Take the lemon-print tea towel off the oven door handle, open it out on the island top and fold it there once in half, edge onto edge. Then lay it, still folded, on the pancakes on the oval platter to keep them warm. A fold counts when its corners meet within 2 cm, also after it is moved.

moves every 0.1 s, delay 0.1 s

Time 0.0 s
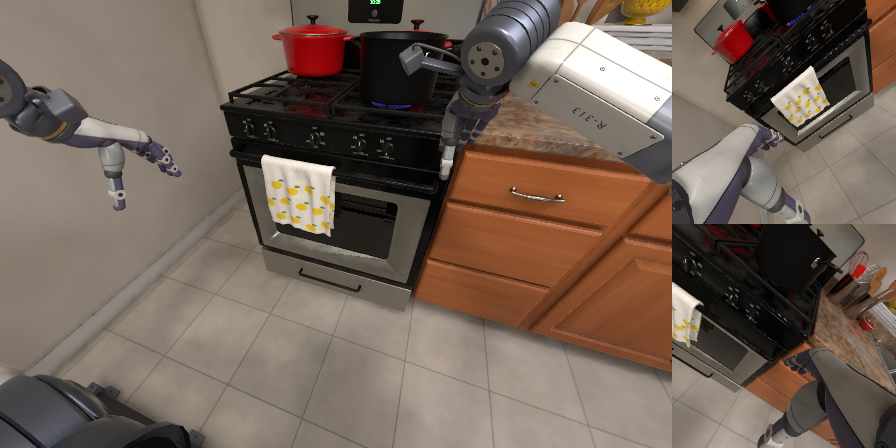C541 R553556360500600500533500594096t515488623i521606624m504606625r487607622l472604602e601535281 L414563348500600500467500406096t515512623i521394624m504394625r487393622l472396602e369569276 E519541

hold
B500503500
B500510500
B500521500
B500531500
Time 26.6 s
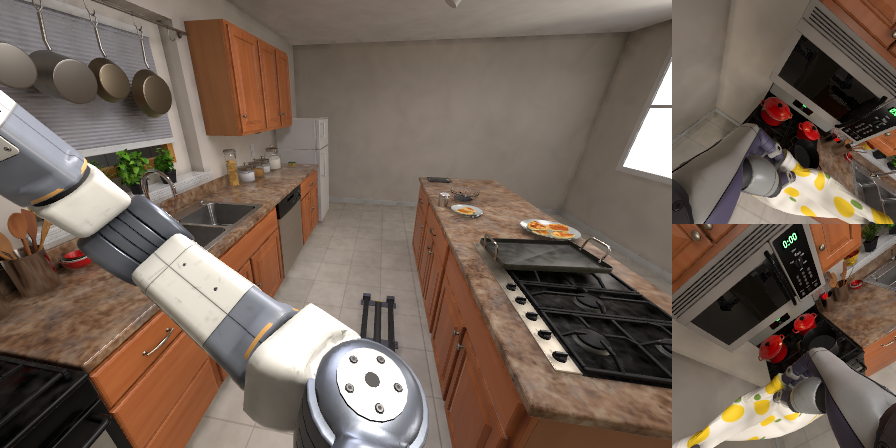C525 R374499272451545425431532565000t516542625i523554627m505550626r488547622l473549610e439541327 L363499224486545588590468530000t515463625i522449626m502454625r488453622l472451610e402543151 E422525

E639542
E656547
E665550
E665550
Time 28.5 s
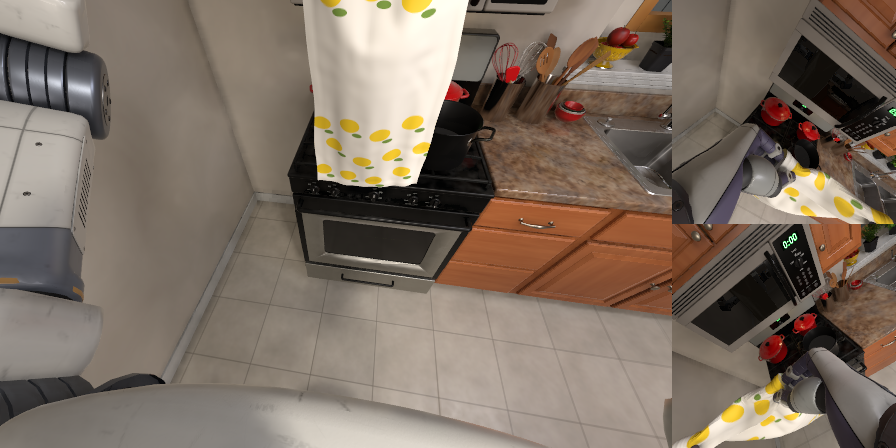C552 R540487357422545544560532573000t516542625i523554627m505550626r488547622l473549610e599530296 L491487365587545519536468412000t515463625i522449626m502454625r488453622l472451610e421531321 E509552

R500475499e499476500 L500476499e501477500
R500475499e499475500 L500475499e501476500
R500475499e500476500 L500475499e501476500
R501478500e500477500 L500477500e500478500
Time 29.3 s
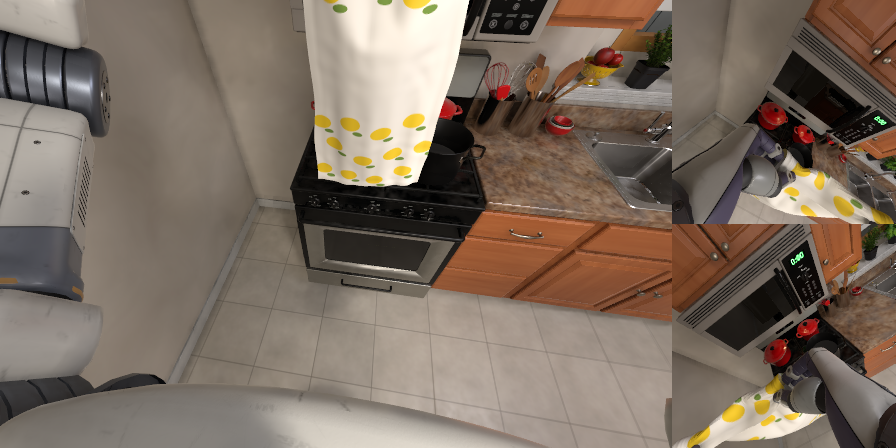C552 R540486357422545544560532573000t516542625i523554627m505550626r488547622l473549610e598530296 L491487365587545519536468412000t515463625i522449626m502454625r488453622l472451610e422531321 E509552

hold
hold
L500499500
hold
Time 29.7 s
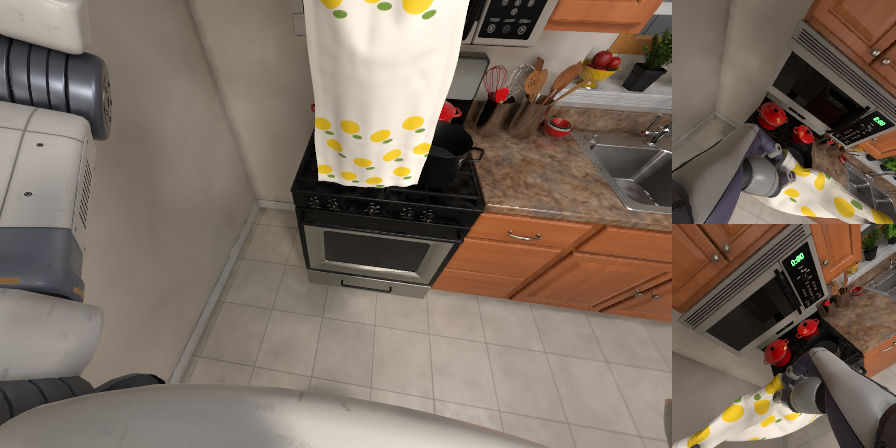C552 R540487357422545544560532573000t516542625i523554627m505550626r488547622l473549610e599530296 L491488365587545519536468412000t515463625i522449626m502454625r488453622l472451610e421532321 E509552

hold
hold
hold
hold
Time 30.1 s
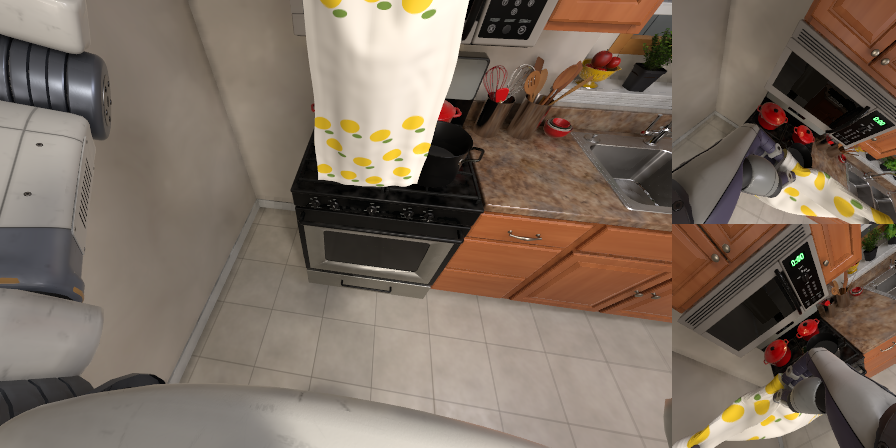C552 R540487357422545544560532573000t516542625i523554627m505550626r488547622l473549610e599530296 L491487365587545519536468412000t515463625i522449626m502454625r488453622l472451610e421531321 E509552

B500499501
B500497504
B500494509
R501500500 B500490516
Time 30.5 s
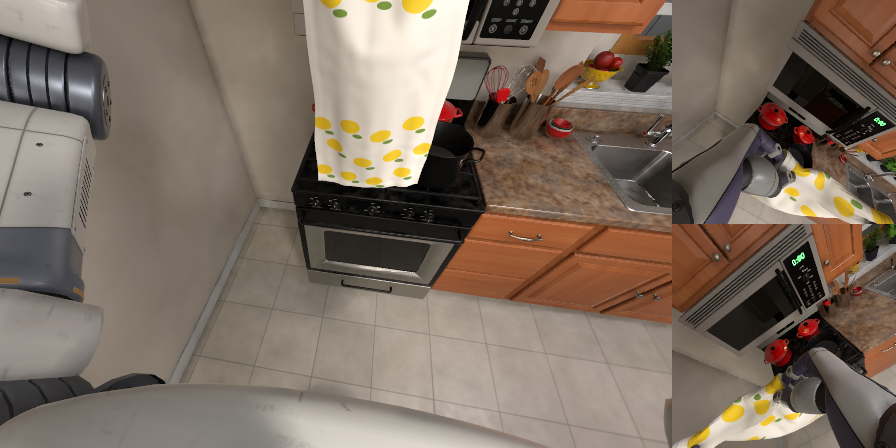C552 R540487357422545544560532573000t516542625i523554627m505550626r488547622l473549610e599530295 L491487365587545519536468412000t515463625i522449626m502454625r488453622l472451610e421531322 E509552

B500486522
B500482528
B499478534
B498473540
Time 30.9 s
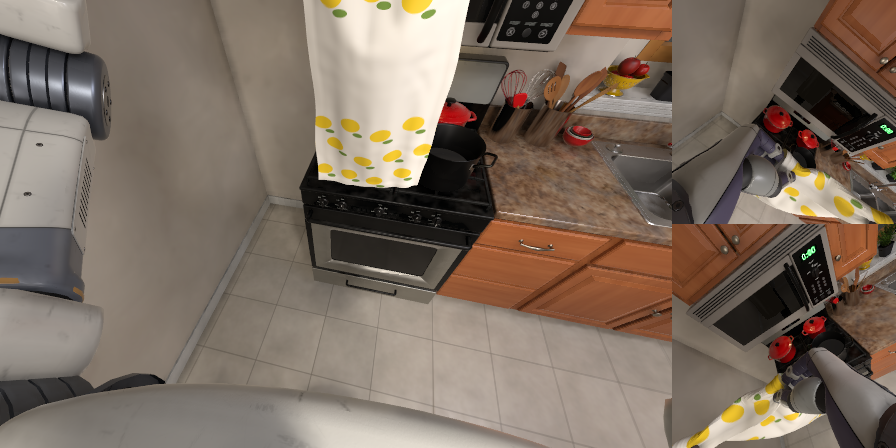C552 R540487357422545544560532573000t516542625i523554627m505550626r488547622l473549610e599530295 L491487365587545519536468412000t515463625i522449626m502454625r488453622l472451610e422531323 E509552

B497469545
B495464550
B493460555
B491456560
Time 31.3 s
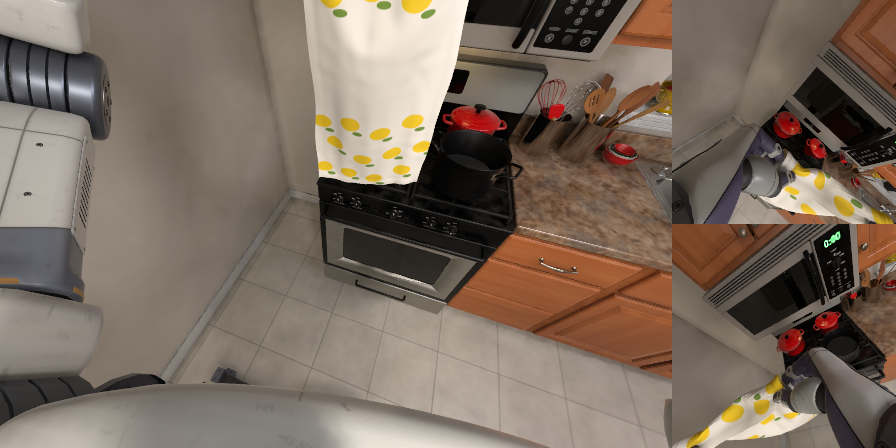C552 R540487357422545544560532573000t516542625i523554627m505550626r488547622l473549610e599530294 L491488365587545519536468412000t515462625i522449626m502454625r488453622l472451610e422531323 E509552

B489452564
B485448568
B480446570
B476442575
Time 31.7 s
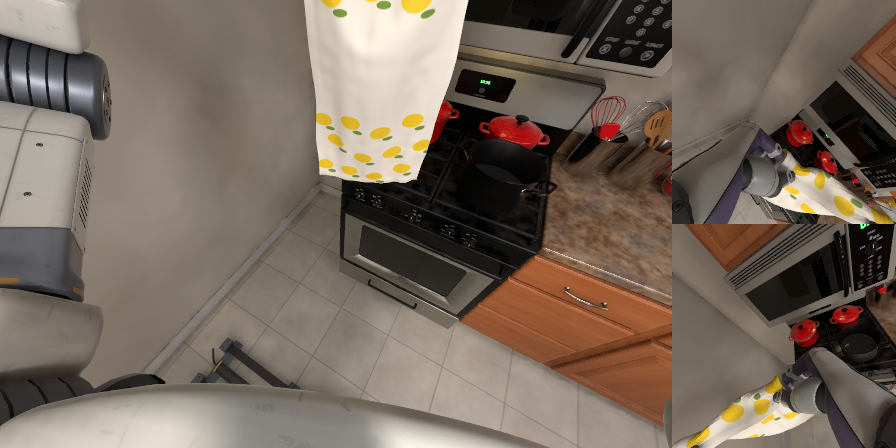C552 R540488357422545544560532573000t516542625i523554627m505550626r488547622l473549610e598530294 L491488365587545519536468412000t515462625i522449626m502454625r488453622l472451610e422531324 E509552

B472440578
B467440579
B462439581
B457440582
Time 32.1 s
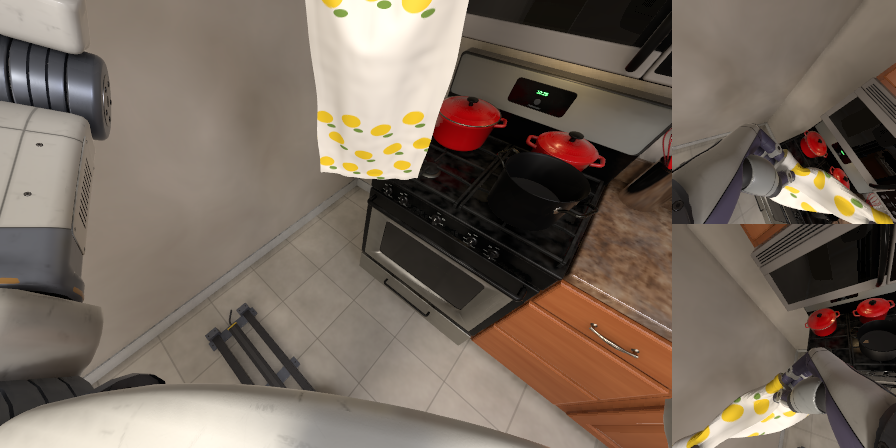C552 R540487357422545544560532573000t516542625i523554627m505550626r488547622l473549610e599530296 L491488365587545519536468412000t515462625i522449626m502453625r488453622l472451610e421531321 E509552

B453442583
B449444585
B446448583
B443451583
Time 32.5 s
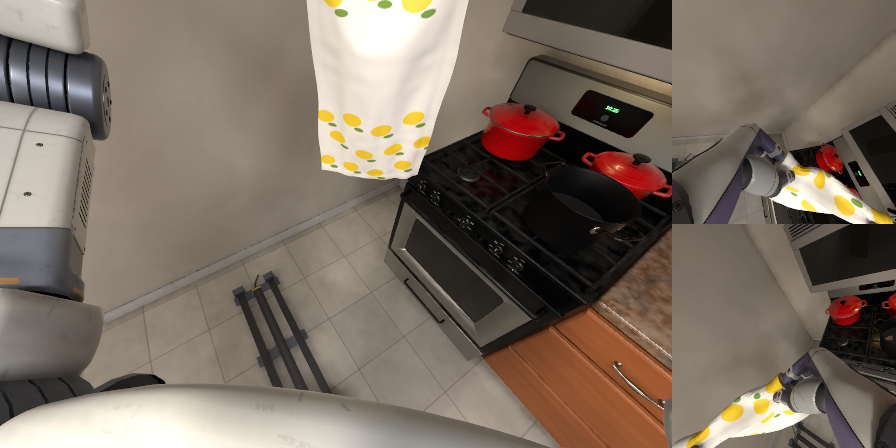C552 R540487357422545544560532573000t516542625i523554627m505550626r488547622l473549610e599530296 L491487365587545519536468412000t515462624i522449626m502453625r488453622l472451610e422531327 E509552

B441456583
B440462581
B440466579
B441471577
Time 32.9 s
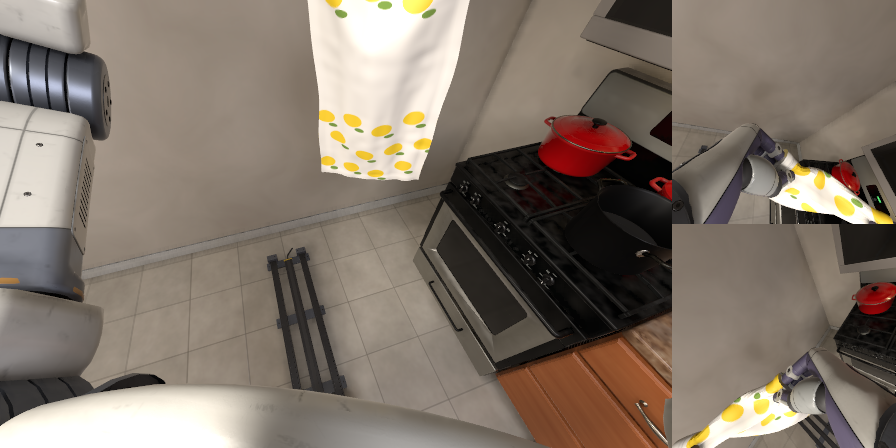C552 R540487357422545544560532573000t516542625i523554627m505550626r488547622l473549610e600530297 L491487365587545519536468412000t515461624i522449626m502453625r488453622l472451610e423531327 E509552

B443476575
B446480571
B449485567
B453489564
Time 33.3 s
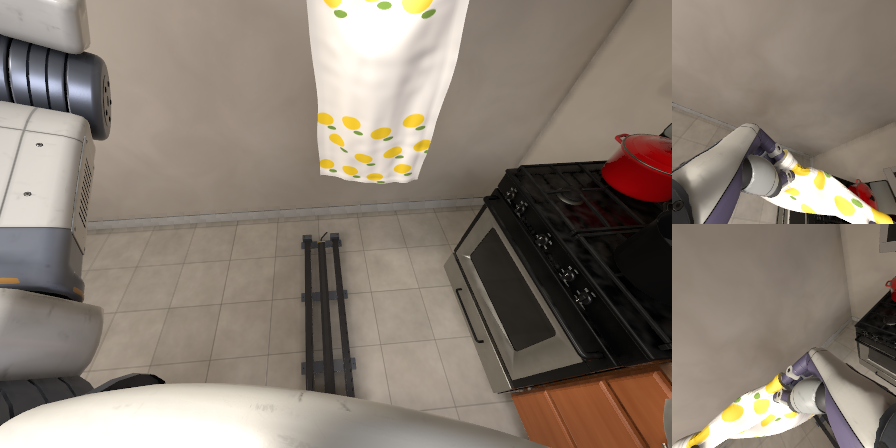C552 R540487357422545544560532573000t516542625i523554627m505550626r488547622l473549610e599530296 L491487365587545519536468412000t515461624i522449626m502453625r488453622l472451610e421531322 E509552

B457492560
B461495555
B465497550
B470498544
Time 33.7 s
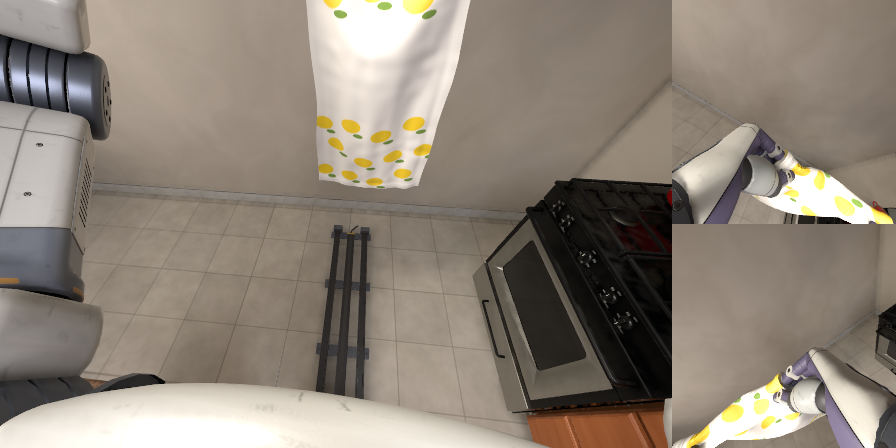C552 R540487357422545544560532573000t516542625i523554627m505550626r488547622l473549610e599530296 L491487365587545519536468412000t515461624i522448626m502453625r488453622l472451610e421531322 E509552

B474499539
B478501533
B483501528
B487500522
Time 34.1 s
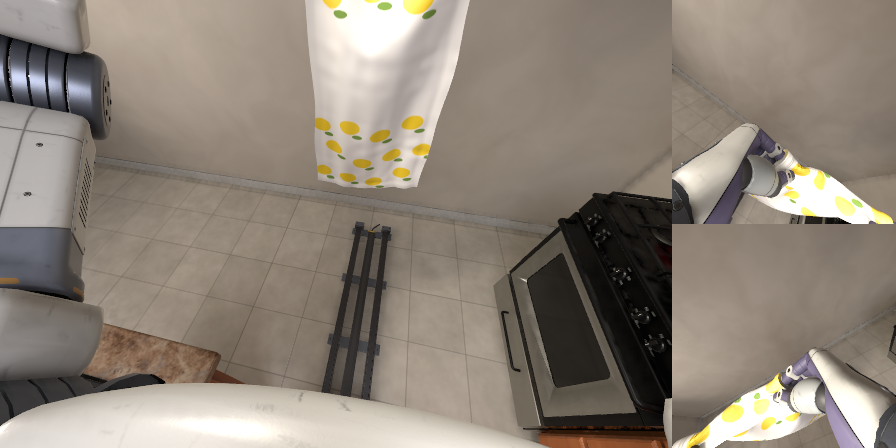C552 R540487357422545544560532573000t516542625i523554627m505550626r488547622l473549610e600530296 L491487365587545519536468412000t515461624i522448626m502453625r488453622l472451610e422531323 E509552

B491501516
B494501509
B497500504
B497500504
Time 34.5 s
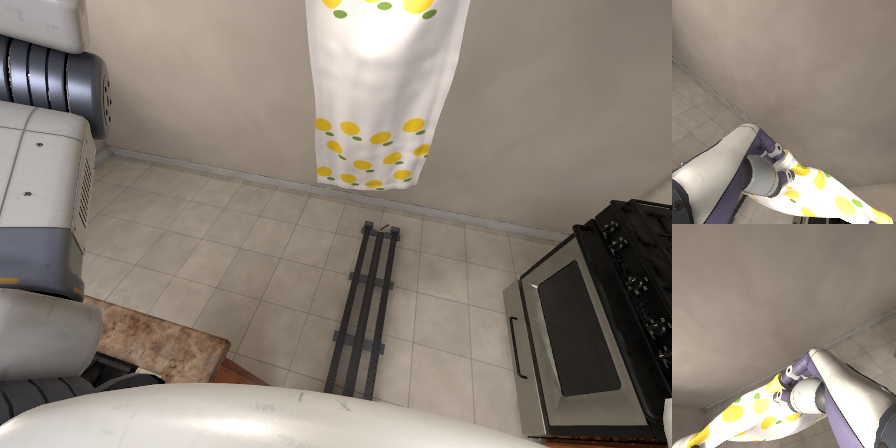C552 R540487357422545544560532573000t516542625i523554627m505550626r488547622l473549610e599530296 L491487365587545519536468412000t515461624i522448626m502453625r488453622l472451610e422531322 E509552

B495501508
B491501515
B487502522
B483503528
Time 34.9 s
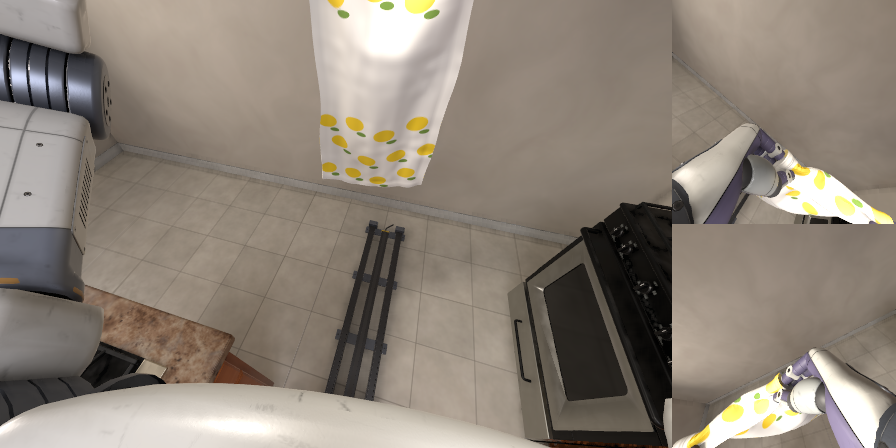C552 R540488357422545544560532573000t516542625i523554627m505550626r488547622l473549610e599530295 L491488365587545519536468412000t515461624i522448626m502453625r488453622l472451610e421531322 E509552

B478503533
B474504538
B471506544
B467508549
